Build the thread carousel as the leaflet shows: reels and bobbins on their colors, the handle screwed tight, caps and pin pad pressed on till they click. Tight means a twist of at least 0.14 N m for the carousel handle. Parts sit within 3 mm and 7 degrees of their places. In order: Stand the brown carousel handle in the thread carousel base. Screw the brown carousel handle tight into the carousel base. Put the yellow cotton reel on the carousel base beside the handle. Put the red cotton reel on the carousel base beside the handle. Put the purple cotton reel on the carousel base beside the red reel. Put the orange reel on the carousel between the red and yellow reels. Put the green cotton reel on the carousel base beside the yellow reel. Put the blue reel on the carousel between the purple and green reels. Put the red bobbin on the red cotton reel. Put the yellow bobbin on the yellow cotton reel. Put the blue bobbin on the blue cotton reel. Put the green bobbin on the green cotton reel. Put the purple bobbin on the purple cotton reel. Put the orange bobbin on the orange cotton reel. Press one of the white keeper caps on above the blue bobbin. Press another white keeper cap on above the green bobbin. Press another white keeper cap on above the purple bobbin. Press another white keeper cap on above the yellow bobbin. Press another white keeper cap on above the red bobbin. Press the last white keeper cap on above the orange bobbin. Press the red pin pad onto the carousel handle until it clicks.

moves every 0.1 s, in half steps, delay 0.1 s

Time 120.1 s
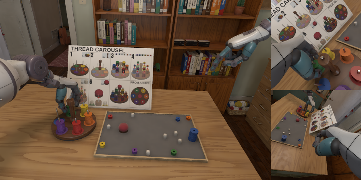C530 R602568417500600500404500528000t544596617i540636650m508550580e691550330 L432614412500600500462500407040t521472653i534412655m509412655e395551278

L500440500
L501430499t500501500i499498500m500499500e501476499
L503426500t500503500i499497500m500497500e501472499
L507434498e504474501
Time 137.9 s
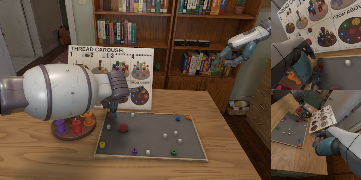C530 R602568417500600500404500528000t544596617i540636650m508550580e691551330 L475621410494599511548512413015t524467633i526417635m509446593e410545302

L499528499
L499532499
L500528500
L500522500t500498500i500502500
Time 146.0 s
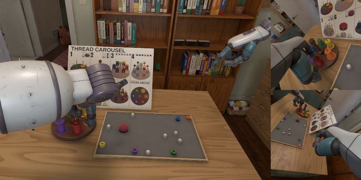C530 R602568417500600500404500528000t544596617i540636650m508550580e691551330 L458608377493600503575508434015t524467634i526417635m509446593e397542280

L535516480497538494500
L535520480496538496500
L535516483496538496500
L535520480497538494500
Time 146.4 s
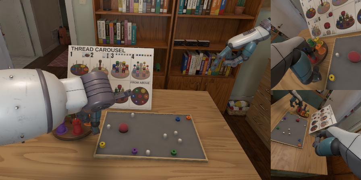C530 R602568417500600500404500528000t544596617i540636650m508550580e691552330 L466612373496600502555504416015t524467634i526417635m509446593e395544275

L533520482497536494500
L531520485498532496500e492510482
L525522488498526496500e492502482
L520522491498522496500e495506487
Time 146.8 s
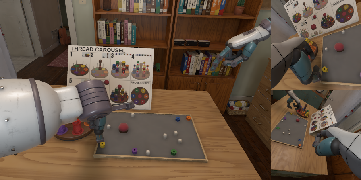C530 R602567417500600500404500528000t544596617i540636650m508550580e691550330 L472615370498600501534502406015t524467634i526417635m509446593e393545271

L514526491497516497500
L508520497500510497500
L503524497
hold
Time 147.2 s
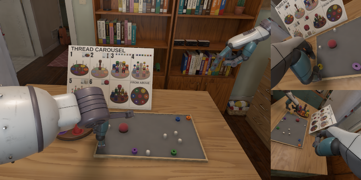C530 R602568417500600500404500528000t544596617i540636650m508550580e691551330 L474620369500600500527500404015t524467634i526417635m509446593e392547270

hold
L500500500
hold
L500504500
L500512500
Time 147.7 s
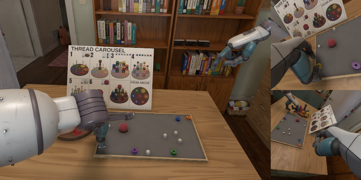C530 R602568417500600500404500528000t544596617i540636650m508550580e691551330 L474621369500600500527500404015t524467634i526417635m509446593e392548270

L499520499
L499528499
L499530501
L499526501
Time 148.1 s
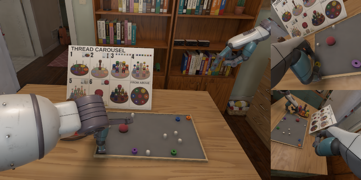C530 R602568417500600500404500528000t544596617i540636650m508550580e691551330 L474626369500600500527500404015t524467634i526417635m509446593e392550271

L500522500t500499500i500502500e500502503
L501514499500500500500t500495500i501505500
L500508500t500492500i501509500
L500506500t500489500i501505500
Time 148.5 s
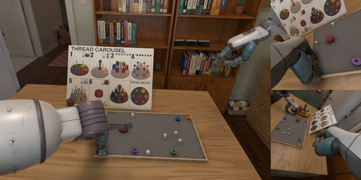C530 R602568417500600500404500528000t544596617i540636650m508550580e691551330 L474630369500600500527500404009t524463634i526422636m509446593e392551271

Li501505500
Lt500504498i500501499
Lt500503498i500504498m500500498
Lt501500497i501506497m500501496
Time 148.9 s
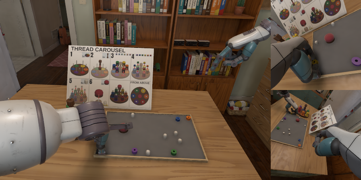C530 R602568417500600500404500528000t544596617i540636650m508550580e691551330 L474630369500600500527500404008t524463633i527424635m509446592e392551271

hold
Lt501495498i501505499m500500496
Lt500494499m500500496
Lm500500496
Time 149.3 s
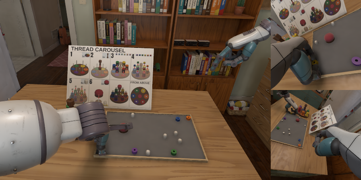C530 R602568417500600500404500528000t544596617i540636650m508550580e691551330 L474630369500600500527500404006t524462632i527426635m509446587e392551271

Li500505499m500500496
L500492500t501495498m500500496
L500476500
L499460501500498500500m500500496
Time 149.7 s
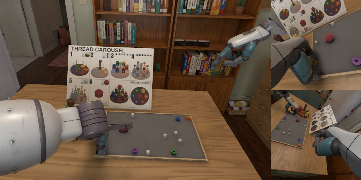C530 R602568417500600500404500528000t544596617i540636650m508550580e691551330 L474628369500600500527500404005t524462633i527426636m509446582e392550271

L496450507500496500500
L487446520500490500500e506474505
L474444539500480500500i501506497m500498499
L466444556500470500500
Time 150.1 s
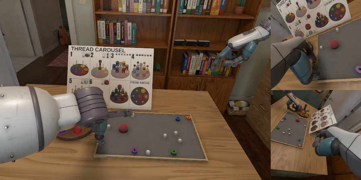C530 R602568417500600500404500528000t544596617i540636650m508550580e691551330 L471617373500600501534500406005t524462633i527426636m509446579e393546272

L460450566499464501500
L456456571499460501500e527472553
L454460572500460500500e530470553
L454462575501460501500e530474553
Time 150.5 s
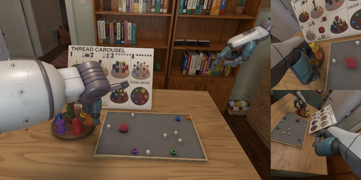C530 R602568417500600500404500528000t544596617i540636650m508550580e691551330 L462608387501600500558499418006t524462633i527427635m509444579e398541281

L456468574501460501500e531480554
L457474572500460503500e534482557
L458482568500462503500e536484555
L462490561500468503500e534490551
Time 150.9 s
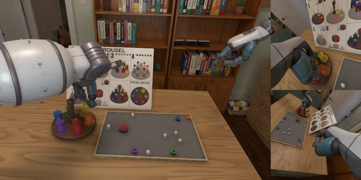C530 R602568417500600500404500528000t544596617i540636650m508550580e691551330 L453602401501600500578499438006t524462633i527427635m509444579e405537292

L466498551501472501500e527494539
L474510539501478501500
L482522527501486501500
L489528517501492501500
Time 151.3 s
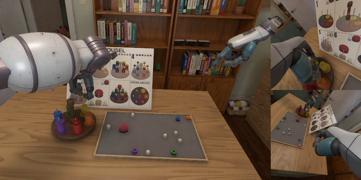C530 R602568417500600500404500528000t544596617i540636650m508550580e691551330 L448603409500600500587499450006t524462633i527427635m509444579e409536298

L496530507
L500524500
L500512500
hold
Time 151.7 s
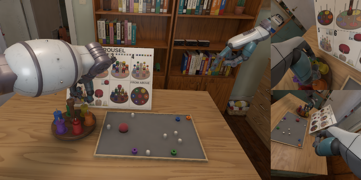C530 R602568417500600500404500528000t544596617i540636650m508550580e691551330 L447608411500600500588500452006t524462633i527427635m509444579e410539300

hold
hold
L500504500
L500506500
L500510500
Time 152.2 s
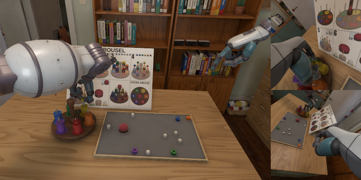C530 R602568417500600500404500528000t544596617i540636650m508550580e691551330 L447608411500600500588500452006t524462633i527427635m509444579e410539300

L500512500
L500514500
L500512500t502495499
hold
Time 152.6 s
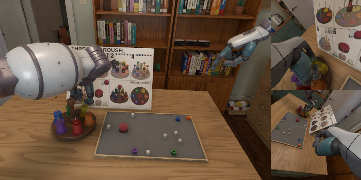C530 R602568417500600500404500528000t544596617i540636650m508550580e691551330 L447611411500600500588500452006t524462633i527427635m509444579e410540300

hold
L500500500
hold
hold
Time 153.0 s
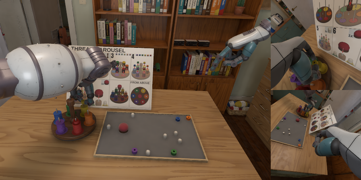C530 R602568417500600500404500528000t544596617i540636650m508550580e691551330 L447611411500600500588500452006t525462633i527427635m509444579e410541301

L500506500
L500514500
L500518500e501498501
L500516500e501498501
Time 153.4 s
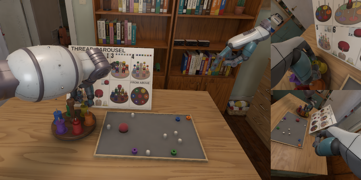C530 R602568417500600500404500528000t544596617i540636650m508550580e691551330 L447613411500600500588500452006t525462633i527427635m509444579e410541301

L501512501
L500510500t501496499i501504498
Lt500499499i500501499
Lt500501500i500499500
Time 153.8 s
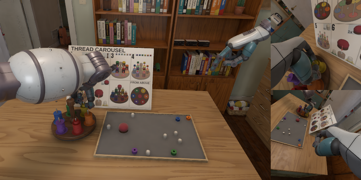C530 R602568417500600500404500528000t544596617i540636650m508550580e691551330 L447615411500600500588500452007t525463633i527427635m509444579e410542301

hold
Lt500501500i500499500
Lt500501500i500499500
Lt500503500i499497500
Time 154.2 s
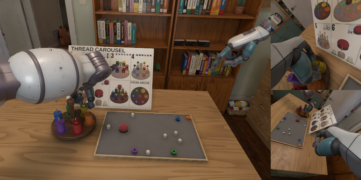C530 R602568417500600500404500528000t544596617i540636650m508550580e691551330 L447615411500600500588500452009t524464633i527425635m509444579e410542301

Lt500507500i499491499m500501504
Lt500505500i499490500m500500507
Lt500501500i499493500m500500507
Lt500497500i500499501m500500508
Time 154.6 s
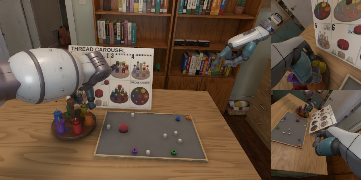C530 R602568417500600500404500528000t544596617i540636650m508550580e691551330 L447615411500600500588500452019t524470633i526415635m509445585e410542301

Lm500501506
Li500502500m500501505
Lm500500503
Lm500500502
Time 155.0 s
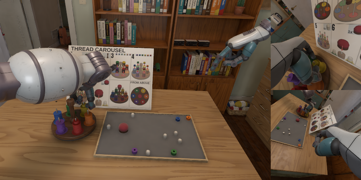C530 R602568417500600500404500528000t544596617i540636650m508550580e691551330 L447615411500600500588500452015t524467633i526417635m509446592e410542301

L500498500
L500486500
L503474500
L514468500
L528470499500502500500
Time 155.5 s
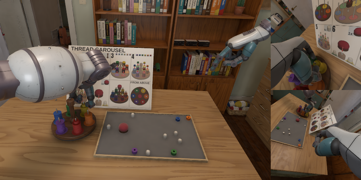C530 R602568417500600500404500528000t544596617i540636650m508550580e691551330 L447612411500600501588500452015t524467633i526417635m509446593e410540301

L551474498500506500500e516480515
L572480499499508501500
L593486500499508501500
L608490499499510499500e541486544
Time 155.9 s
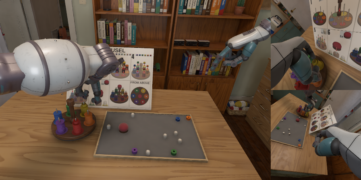C530 R602568417500600500404500528000t544596617i540636650m508550580e691551330 L459607411500600500586501449015t524467633i526417635m509446593e415537306

L615496498499512499500e545484545
L615498498500512500500e548490548
L615504498500510500500e550498549
L615504501500510500500e558492552
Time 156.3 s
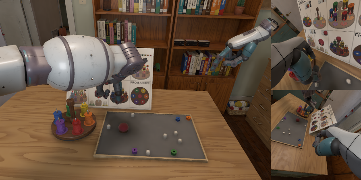C530 R602568417500600500404500528000t544596617i540636650m508550580e691551330 L482606410500600500582501442015t524467633i526417635m509446593e424535316

L615508498499510499500e560494550
L615506501499512499500e561498549
L613506499500512500500e564502549
L613514496500512500500e570502549
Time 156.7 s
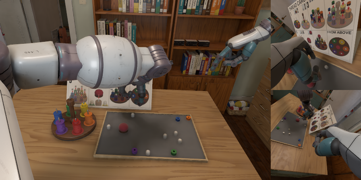C530 R602568417500600500404500528000t544596617i540636650m508550580e691551330 L503607410500600500578500437015t524467633i526417635m509446593e434534323

L615512498501510499500e572498546
L613514499499510499500e574504544
L612514501499512499500e575510543
L609520498500512500500e575512540
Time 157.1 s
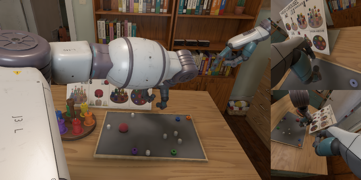C530 R602568417500600500404500528000t544596617i540636650m508550580e691551330 L529610410500600500572500430015t524467633i526417635m509446593e453535335

L595524498501510499500e568514533
L581526499501508499500e557512526
L559532498
L540534499500504500500
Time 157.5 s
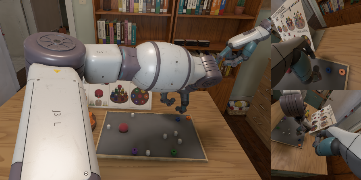C530 R602568417500600500404500528000t544596617i540636650m508550580e691551330 L546614410500600500568500426015t524467633i526417635m509446593e463537340

L520530499
L506526500
L500514500501500499500
hold
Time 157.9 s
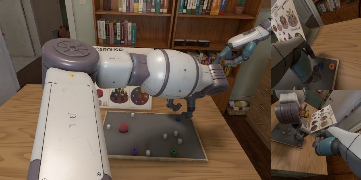C530 R602568417500600500404500528000t544596617i540636650m508550580e691551330 L552621409499600500566500425015t524467633i526417635m509446593e468541343

hold
hold
Re501492496 L500510500e504498501
L500520500
L500528500
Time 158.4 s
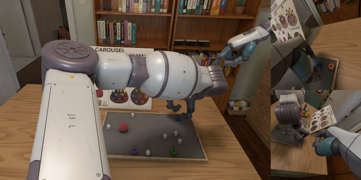C530 R602568417500600500404500528000t544596617i540636650m508550580e691550330 L552622409500600500566500425015t524467633i526417635m509446593e468541343

L500532500
L500526503
L499520501t500499500i500502500
L499514499t500495500i501505500
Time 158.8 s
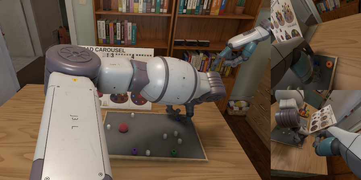C530 R602568417500600500404500528000t544596617i540636650m508550580e691550330 L552628410500600500566500425015t524467633i526417635m509446593e468545343

L500508500t500492500i501508500
L500504500t500489500i501505500
Li501505500
L500502500t500504499i500501499
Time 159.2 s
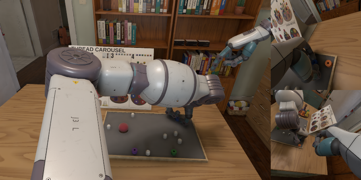C530 R602568417500600500404500528000t544596617i540636650m508550580e691550330 L552629410500600500566500425006t524460634i526423636m509446593e468545343

Lt500504498i500504498m500500498
Lt501501497i501506497m500501496
Lt501497498
Lt501495499i501505499m500500496
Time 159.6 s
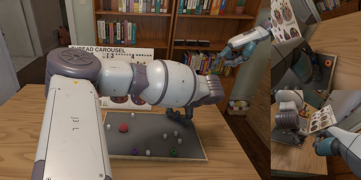C530 R602568417500600500404500528000t544596617i540636650m508550580e691550330 L552630410500600500566500425006t524463632i527426634m509446590e468546343

Lt500494499m500500496
Lm500500496
Li500505498m500500496
Lm500500496
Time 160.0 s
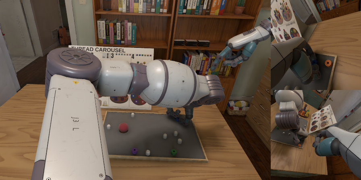C530 R602568417500600500404500528000t544596617i540636650m508550580e691550330 L552630410500600500566500425005t524462633i527426635m509446585e468546343

L500498500t501495498m500500496
L499488499e497486497
L494474500i501505498m500499497
L480464498500502500500
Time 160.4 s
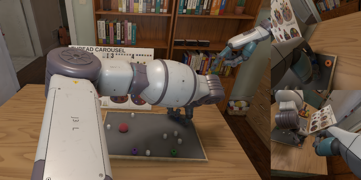C530 R602568417500600500404500528000t544596617i540636650m508550580e691550330 L552628409500600500566500425005t524461633i527426635m509446581e468543343

L460460496500506500500
L435458494500510500500e431470468
L416454493500514500500e414470458
L404456492499516499500e401472448
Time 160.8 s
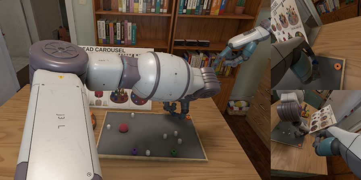C530 R602568417500600500404500528000t544596617i540636650m508550580e691550330 L542620409500600501562501422005t524461633i527426635m509445579e455538337

L396460491499516499500e398478440
L391462491500516500500e400480434
L391462491500516500500e404482430
L391466491499516501500e407492427
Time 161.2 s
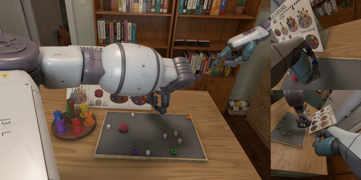C530 R602568417500600500404500528000t544596617i540636650m508550580e691550330 L521611407500600501553501415005t524461633i527426635m509445579e435534324

L392466492500516500500e411494422
L391468491500516500500e412502418
L391468491499516499500e418502415
L391468491499518499500e425502413
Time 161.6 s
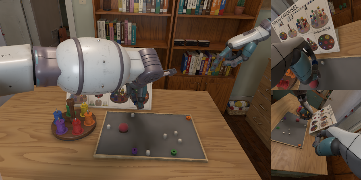C530 R602568417500600500404500528000t544596617i540636650m508550580e691550330 L498605405500600500542500409005t524461633i527426635m509445579e417533308

L389472489500518500500e429508412
L388470491500516500500e438514417
L388472491500516500500e444514417
L388476491500516500500e451516421
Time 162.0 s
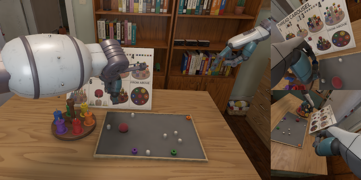C530 R602568417500600500404500528000t544596617i540636650m508550580e691550330 L476598403500600500531500405005t524461633i527426635m509445579e404536290

L389480489500518500500e456516424
L388480491500518500500e459518424
L386482490500518500500e467516430
L386490490500516500500
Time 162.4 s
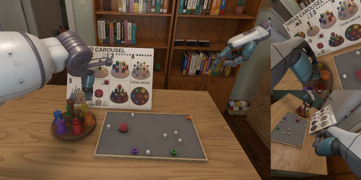C530 R602568417500600500404500528000t544596617i540636650m508550580e691550330 L453594401500600500518500402005t524461633i527426635m509445579e395539275

L391496491500516500500t502495499m500499499
L402508493500514500500
L415516494500512500500
L436526495500510500500e491514475
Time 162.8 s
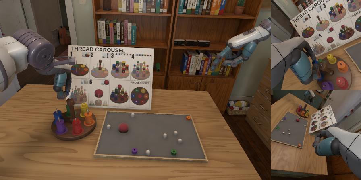C530 R602568417500600500404500528000t544596617i540636650m508550580e691550330 L433594399500600500508500400006t524462633i527426635m509444578e392543266

L456538497500508500500e494510483
L477546498
L490552499
L497544500
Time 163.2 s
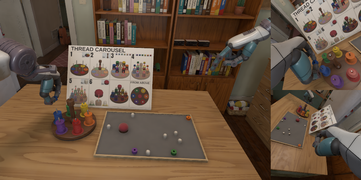C530 R602568417500600500404500528000t544596617i540636650m508550580e691550330 L423602398500600500503500400006t525462633i527426635m509444578e390547262

L500532500
L500516500
hold
hold
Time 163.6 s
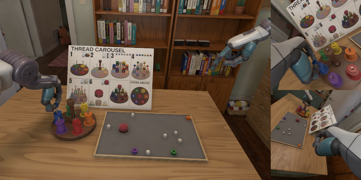C530 R602568417500600500404500528000t544596617i540636650m508550580e691550330 L423608398500600500503500400006t525462633i527426635m509444578e390548262

hold
L500502500
L500506500
L500510500
L500512500
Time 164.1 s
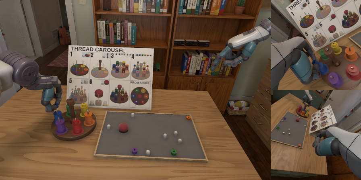C530 R602568417500600500404500528000t544596617i540636650m508550580e691550330 L423609398500600500503500400006t525462633i527426635m509444578e390548262

L500512500
L500510500
L500506500
hold
